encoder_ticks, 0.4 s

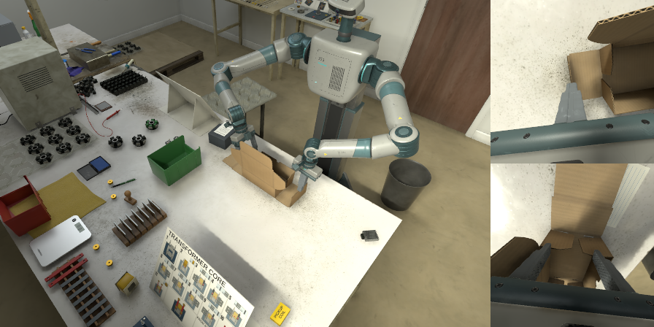R joints 68 42 -83 104 -97 69 -31, 572 -140 870, -1 34 -94, -100 1 1, 90. L joints 86 38 -107 106 81 -67 68, 573 174 869, 4 -7 -100, -4 -100 7, 0. Torso joints 751. Base. Camera 1480 621 2015, -53 -47 -71, -65 76 -1
2823,2529,1105,3226,947,2838,1698,90,3031,2485,826,3256,2967,1283,2818,0,751,0,0,2048

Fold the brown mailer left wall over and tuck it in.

2815,2517,1093,3202,954,2848,1692,92,3051,2508,821,3237,3020,1267,2762,43,749,0,0,2048
